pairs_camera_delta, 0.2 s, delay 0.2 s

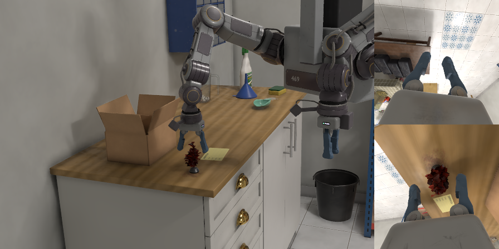R 18 75 1556, 5 96 28, -91 -7 41, 72. L 344 62 1155, 5 96 28, 58 -26 77, 24. Base. Camera 592, -5 -96 -28

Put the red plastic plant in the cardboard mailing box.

R: position x=+2 y=+27 z=+9 rotation rx=-0.2 ry=+0.0 rz=+0.1 | L: position x=+0 y=+0 z=+0
